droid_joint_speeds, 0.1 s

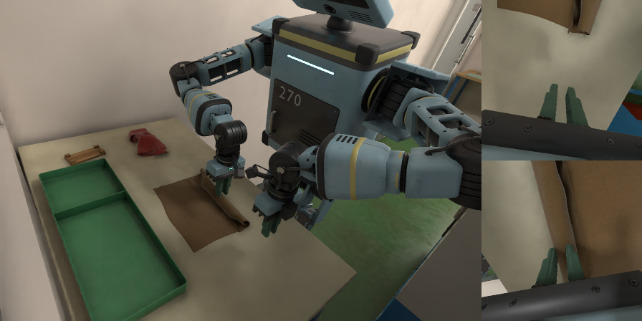R joints 79 17 -96 104 69 -84 -1, 349 -17 891, 0 0 -100, 100 0 0, 15. L joints 106 46 -116 119 83 -69 -18, 374 211 950, 0 0 -100, -100 0 0, 15. Torso joints 512. Base. Camera 790 492 1465, -58 -60 -55, -77 62 15

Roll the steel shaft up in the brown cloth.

[0.03, -0.07, 0.07, -0.40, 0.09, 0.05, -0.34, 0.86, 0.00, 0.00, 0.00, -0.01, 0.00, 0.00, 0.00, 0.87, 0.000, 0.000, 0.000, 0.00]
